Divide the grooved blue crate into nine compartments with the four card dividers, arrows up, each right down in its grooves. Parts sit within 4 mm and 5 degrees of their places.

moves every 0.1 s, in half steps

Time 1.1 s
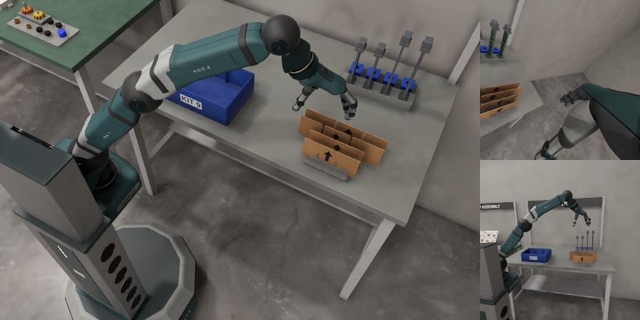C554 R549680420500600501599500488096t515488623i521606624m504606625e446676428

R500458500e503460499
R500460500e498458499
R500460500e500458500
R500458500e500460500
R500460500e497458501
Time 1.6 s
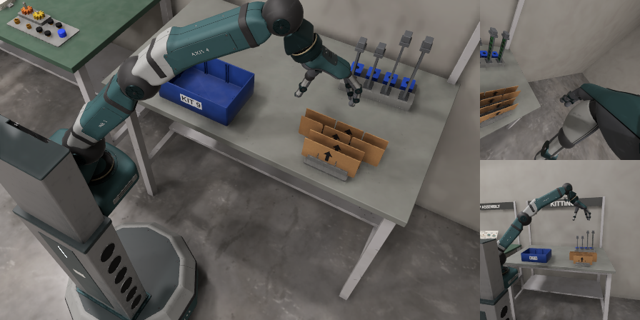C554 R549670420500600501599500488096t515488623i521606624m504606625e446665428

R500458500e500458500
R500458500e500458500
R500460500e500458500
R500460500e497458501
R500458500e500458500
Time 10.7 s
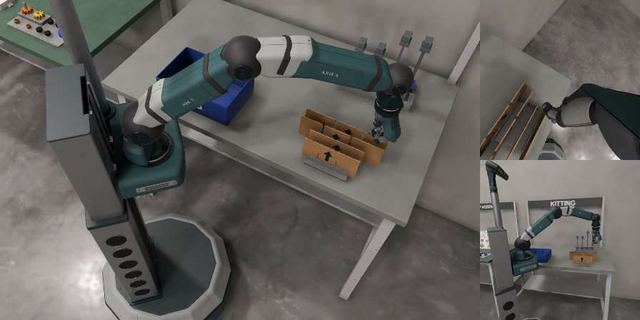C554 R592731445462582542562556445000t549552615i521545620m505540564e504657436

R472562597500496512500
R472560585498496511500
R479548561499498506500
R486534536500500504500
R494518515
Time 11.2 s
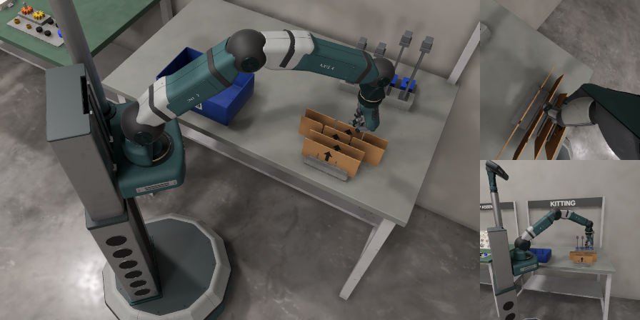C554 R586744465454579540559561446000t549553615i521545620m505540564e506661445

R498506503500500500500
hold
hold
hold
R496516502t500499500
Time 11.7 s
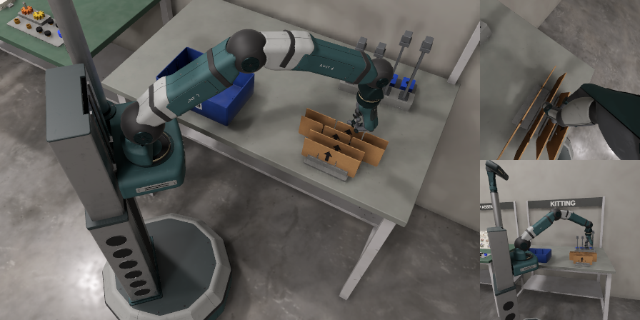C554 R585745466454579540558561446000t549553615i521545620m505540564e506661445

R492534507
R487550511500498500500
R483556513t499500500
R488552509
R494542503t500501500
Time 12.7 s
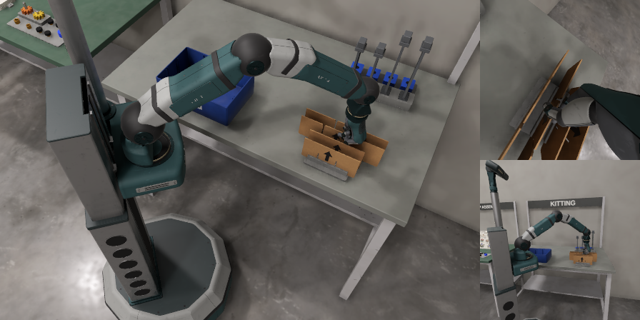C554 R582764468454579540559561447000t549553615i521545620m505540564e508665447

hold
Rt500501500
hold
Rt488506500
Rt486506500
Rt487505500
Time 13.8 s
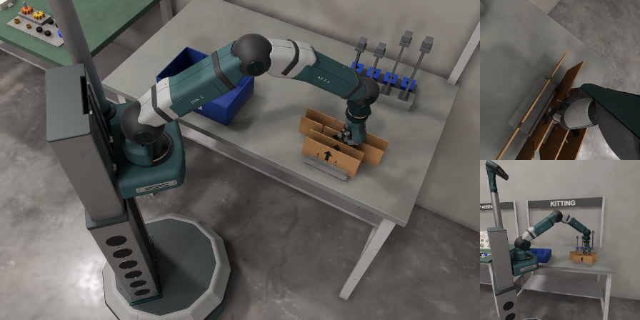C554 R582764468454579540559561447000t536557616i520546620m505540564e509665447

hold
hold
hold
R499488502
R499472502
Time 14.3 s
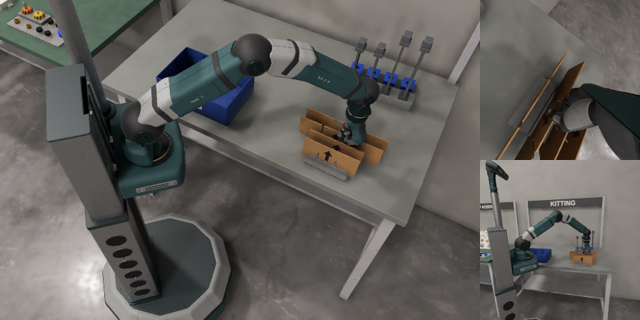C554 R582763468453579540559561447000t535555615i519545619m505540564e508665447

R500446500
R499424497
R498414499
R494414503
R471426518
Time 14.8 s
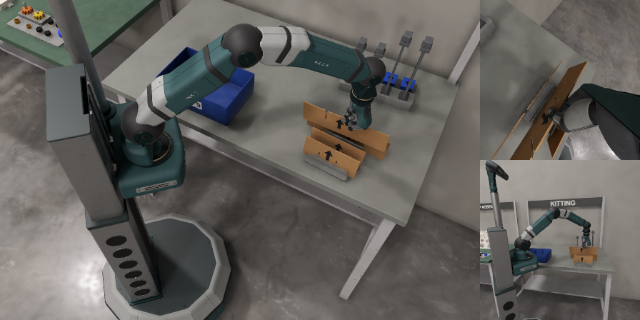C554 R582746468454579540559561447000t534555615i519545620m505540564e503657446

R445442535
R421456549
R412468553
R408478556
R405484556500500500500
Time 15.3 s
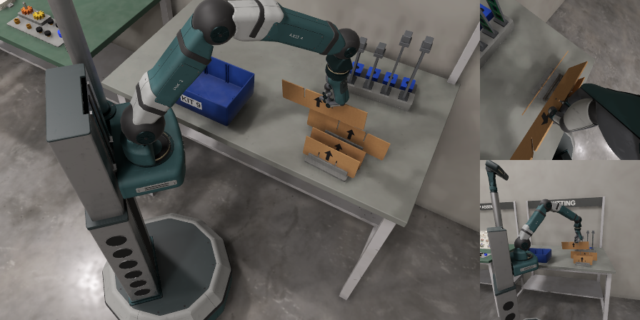C554 R561733481454580540559561446000t534554615i519545620m505540564e486643449

R404488558
R404490558
R406494559
R406496559
R404498558
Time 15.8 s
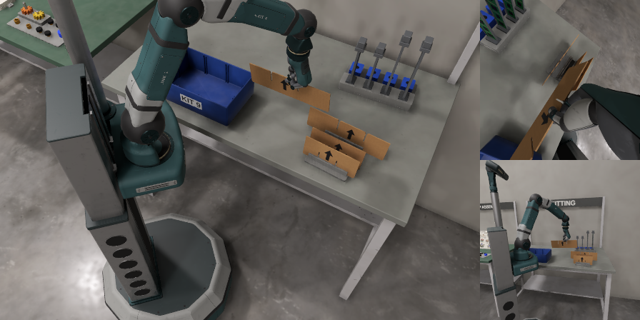C554 R536731497455580540559560446000t534554615i519545620m505540564e468634451

R404498558
R404500558
R404502558500500500500
R407504557
R406506559
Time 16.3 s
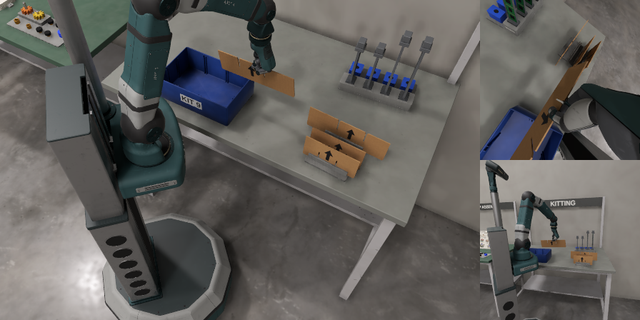C554 R510731513455580540559560446000t534554615i519545620m505540564e456630451

R406508559
R406510559
R406512559
R406516559
R410522557
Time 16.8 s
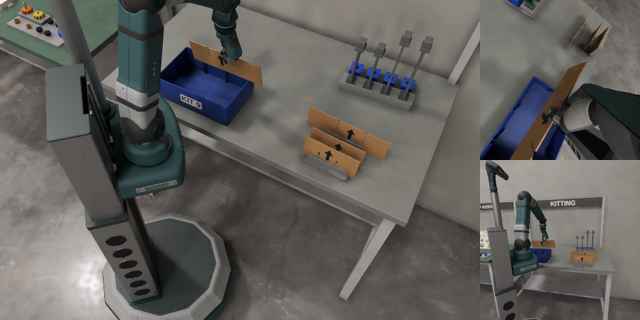C554 R484734528455580540559560446000t534554615i519545620m505540564e449630454

R417526552
R441528538
R466528522
R485518510
hold
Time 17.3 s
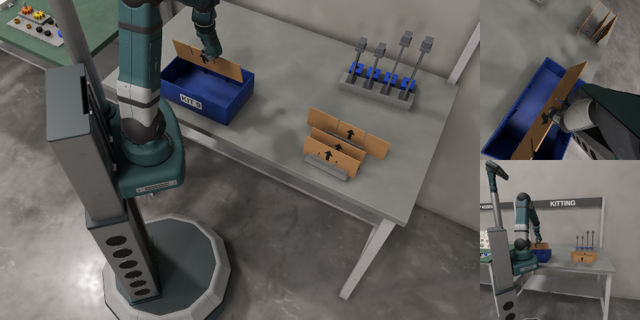C554 R470740537455580540559560446000t534554615i519545620m505540564e448631460

R500500500
hold
hold
hold
R495492501
R487484502
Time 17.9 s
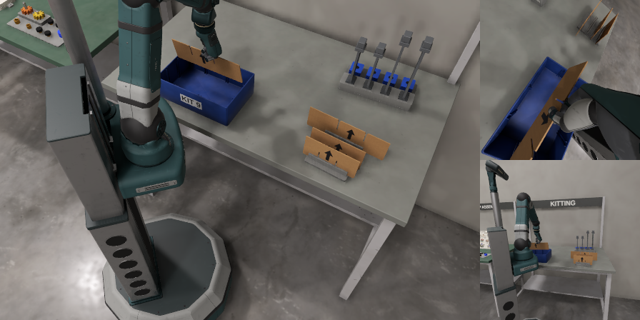C554 R470740537455580540559560446000t534554615i519545620m505540564e448631460

R478492501
R473506503
R482518503
R493524500
R501524498
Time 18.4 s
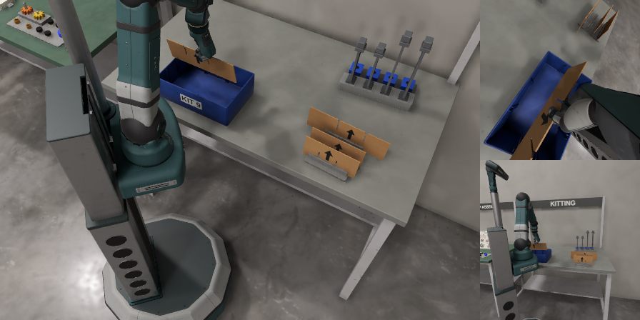C554 R465742538455580540559560446000t534554615i519545619m505540564e447631461

R501522498
R500514500
hold
R500502500500500500500
hold
R500498500
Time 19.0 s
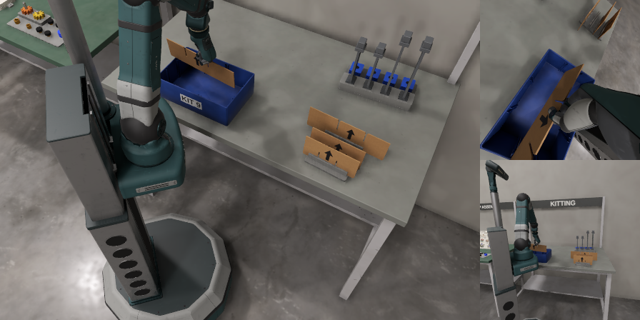C554 R465745538455580540559560447000t534554616i519544619m505540564e447632462

R498486499
R501474498
R505468499500498500500
R515468497500496500500
R526480494500492500500
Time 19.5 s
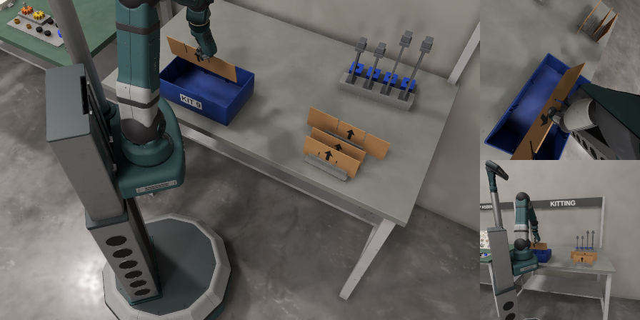C554 R467739537455580539560560447000t534554616i519545619m505540564e447631459

R532494493500492500500
R521502496500494500500
R507502500
hold
hold
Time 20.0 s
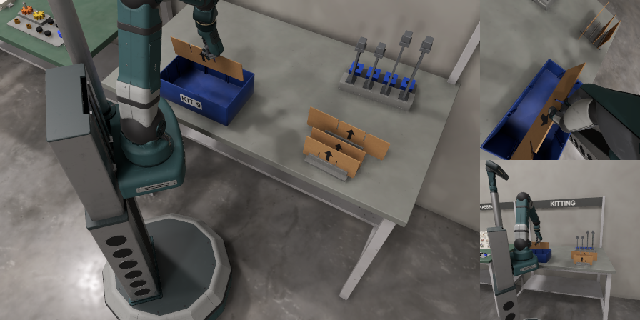C554 R471738536453580537562560450000t534554616i519545619m505540564e448631459

R501504498
R501508498
R501514498
R500518500501500498500
R500516500
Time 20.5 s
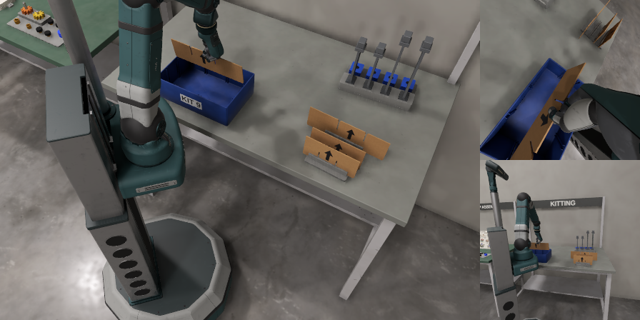C554 R471741536453580538563560450000t534554616i519545619m505540564e448631460

R500510500
R501504498500502500500
R500502500
hold
hold
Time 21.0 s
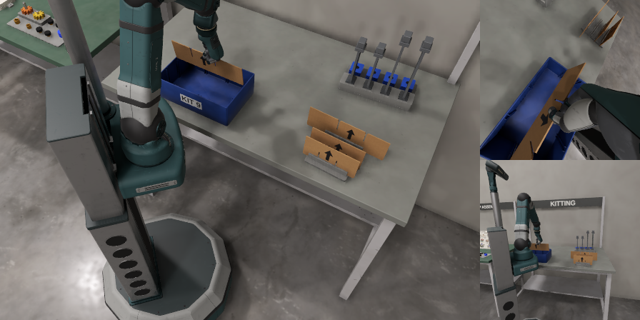C554 R471742536453580538562560450000t534554616i519545619m505540564e449631461

R498502499500498500500
R498506499
R500508500
R500508500
R501508498
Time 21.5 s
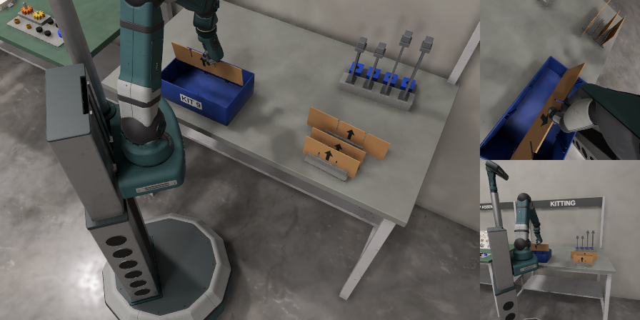C554 R471744536453580538563560450000t534554616i519545619m505540564e449632462

R500508500
R500508500
R500508500
hold
hold
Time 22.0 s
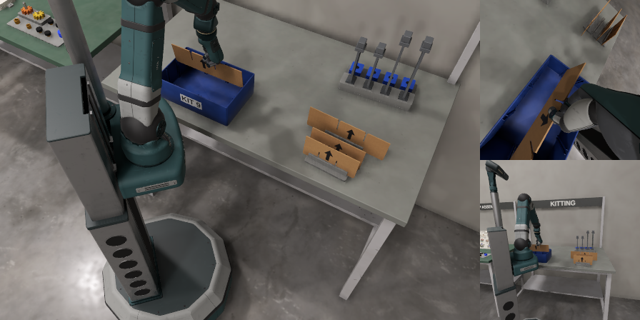C554 R471746536453580538563560450000t534554616i519545619m505540564e449632463

hold
R502502504
R504506505
R505508507500498500500
R505508507
R505510507500498500500
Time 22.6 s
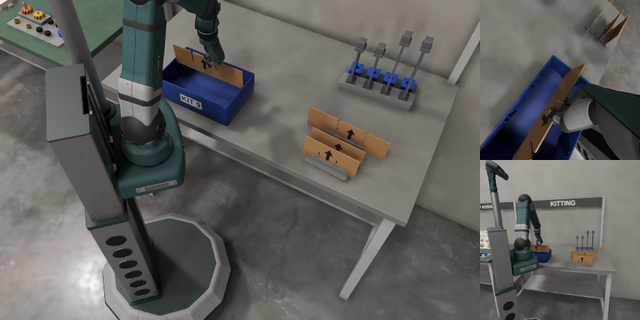C554 R472747538453580537563560451000t534554616i519544619m505540564e450633465

R505514507500498500500
R506518510500498500500
R507524508500498500500
R503536506
R502550508500498500500
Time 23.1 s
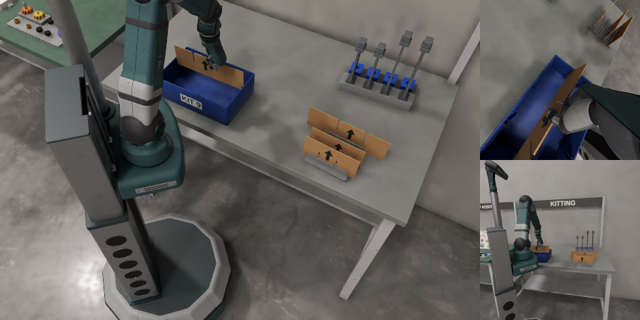C554 R473751538452580537564560452000t535550617i520539616m505540564e452635469

R501560510
R500552507i500502501
R498536496t487501501
R497532494t489500501i500501501
R496526495500502500500
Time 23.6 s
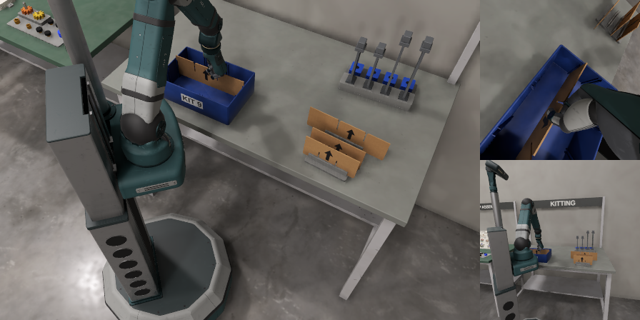C554 R473764540452580536564560452000t536551617i520541617m505540564e455639476

R498516496
hold
R498502496
hold
hold
Rt504491504i500503503
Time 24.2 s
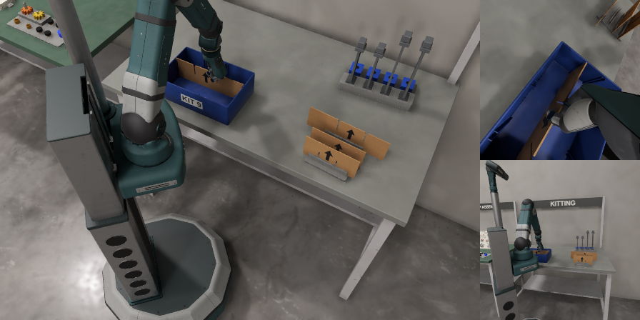C554 R473766539452580536563560451000t536550617i520541617m505540564e456640477

Rt507484505
Rt507479506i500504503
R500500500t508485502i500503501
Rt505501499i500501500
Rt503509498
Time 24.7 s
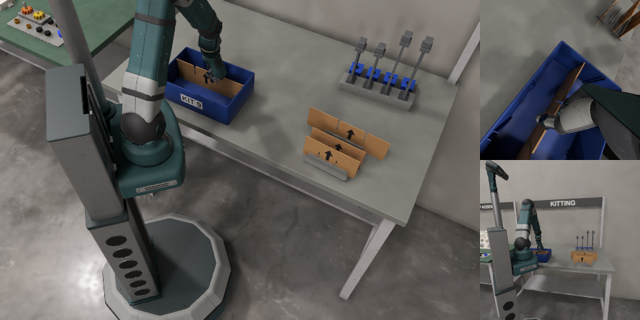C554 R473766539452580536563560451000t545530623i520545620m505540564e456640477

Rt502510498i501500499
Rt502506499
Rt502503499
hold
hold
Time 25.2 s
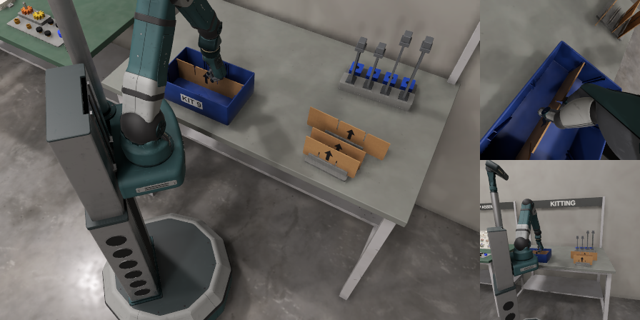C554 R473766539452580536563560451000t549541620i521545619m505540564e456640477

R499488497i500501501
R498476496
R500464496
R508458493
R534460480i500499499
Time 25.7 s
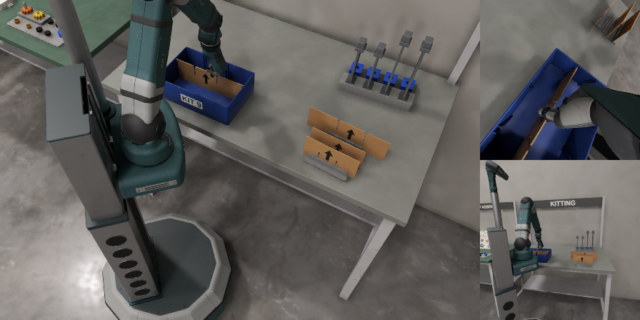C554 R473759538452580536563560451000t549542620i521546620m505540564e454637472

R561466466500502500500
R583474455
R592482451500502500500
R596488449500504500500
R597490447500504500500
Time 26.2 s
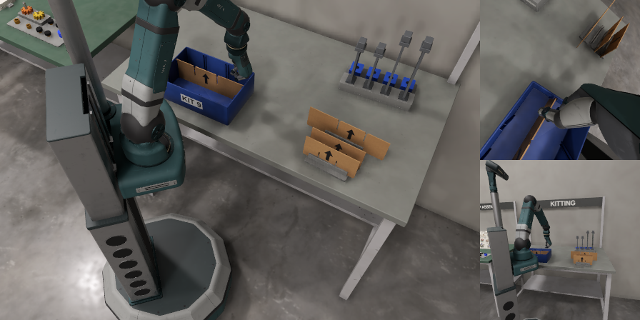C554 R498752525453580538562560450000t549542620i521545619m505540564e460635464

R597492447499504502500
R596494449
R598496450500502500500
R596498449500504500500
R597498447500504500500
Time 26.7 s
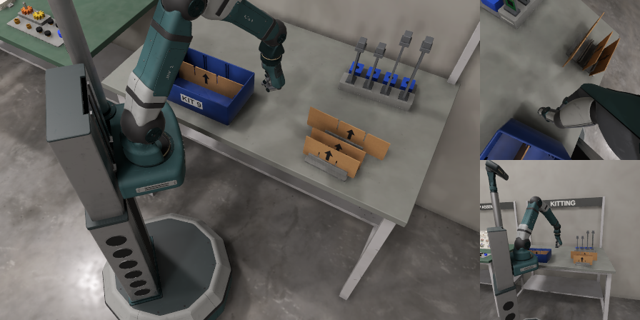C554 R521750513454580538560560448000t549542620i521545619m505540564e470637461

R597500447500504500500
R599500448
R596500449500502500500
R598502450500504500500
R598504450
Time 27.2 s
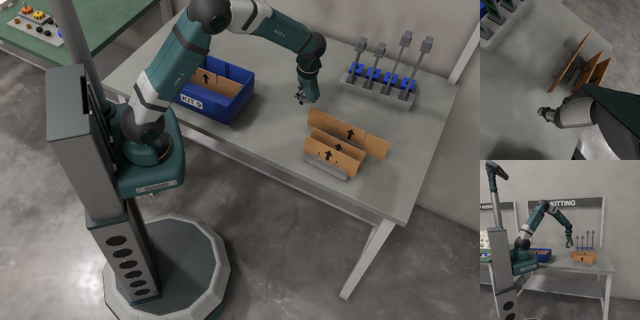C554 R550750497454579540558561446000t549542620i521545619m505540564e484644458

R596504449501504498500
R597504447
R597506447500504500500
R596510449
R592512451500502500500
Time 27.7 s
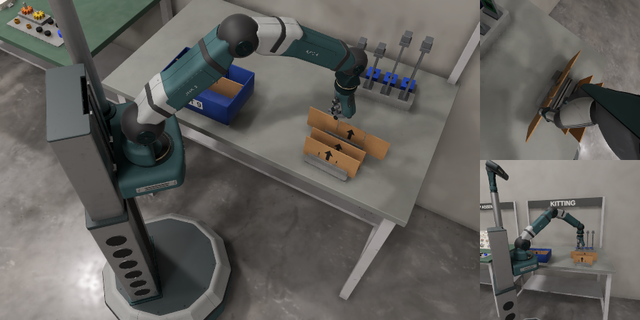C554 R576752483455579541556561444000t549542620i521545619m505540564e500656453

R586514455501504498500
R564516465
R539518481
R518510492
R505504499
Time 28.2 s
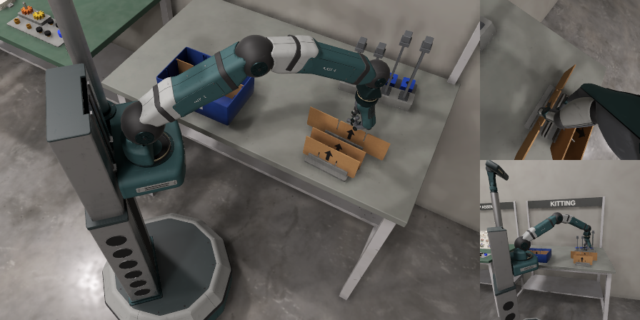C554 R589755476456579542556561444000t549542620i521545619m505540564e510669450

hold
hold
Rt498511495
Rt501513493
Rt502511494
hold
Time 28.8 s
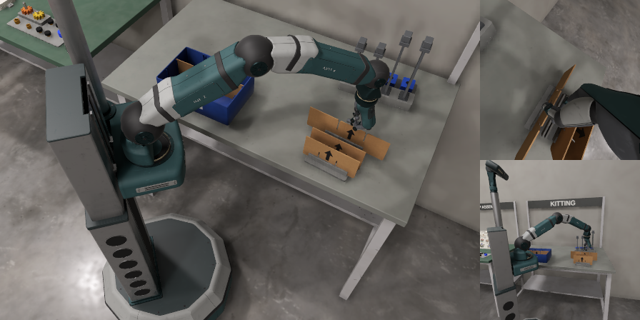C554 R589755476456579542556561444000t550553614i521545619m505540564e510668450

hold
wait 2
Rt499500500
hold
hold
R498510499t500499500
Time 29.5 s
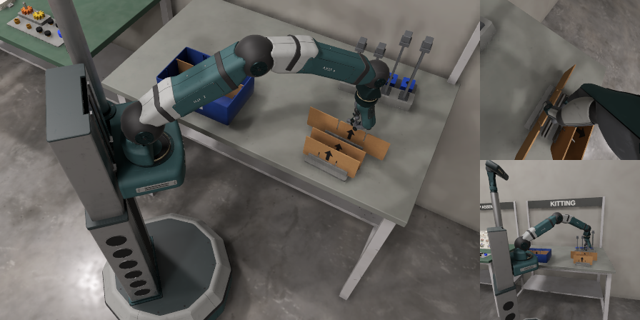C554 R589755476456579542556561444000t550555613i521545619m505540564e510668450

R498522499499502502500t500499500
R500528500
R499526502500500500500t499501500
R499520502
R500516500
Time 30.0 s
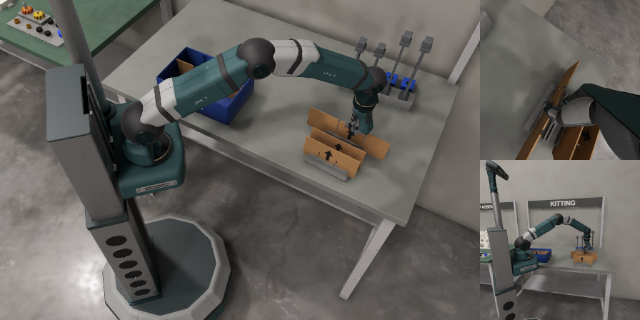C554 R588761477456579542555561443000t550554613i521545619m505540564e512671451

R501514498
R500510500
hold
hold
hold
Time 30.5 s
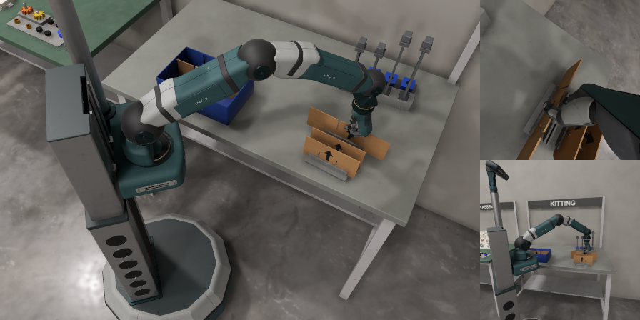C554 R588764477456579542555561443000t549555613i521545619m505540564e512672451

Rt489504501
Rt487505501
Rt487504501
Rt487502501
Rt486499502
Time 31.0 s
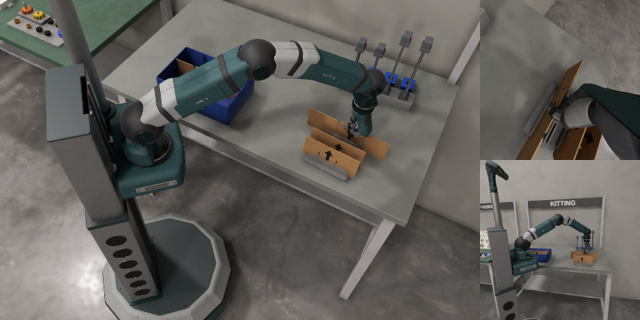C554 R588764477456579542555561443000t538558615i520545619m505540564e512672451

Rt486496503i500500501
R500502500t485494504
hold
Rt486494503
hold
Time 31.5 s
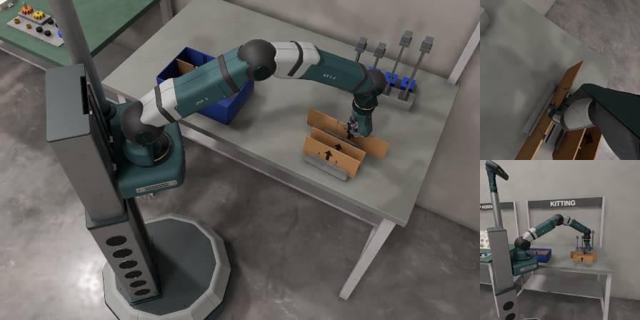C554 R588764476456579542555561444000t536555615i520543619m505540564e512672451

hold
hold
R500488500
R500472500
R500448500
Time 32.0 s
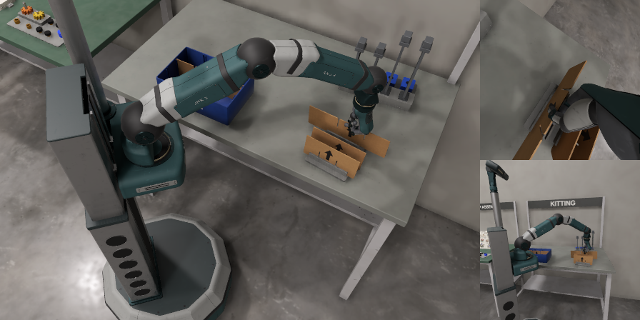C554 R588760476456579542555561443000t536554615i520543619m505540564e511671451

R500428500
R500416500
R496414502500496500500
R476426514500480500500
R453442526500462500500
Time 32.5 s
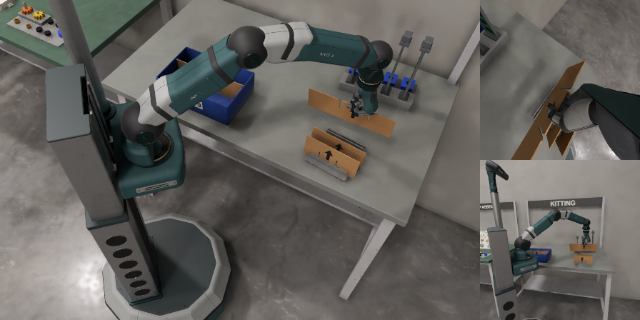C554 R585739478452579538561561449000t536554615i520543619m505540564e506662450

R434458538500446500500
R425468542500438500500
R421478545500434500500
R420484547500434500500
R418486547500434500500
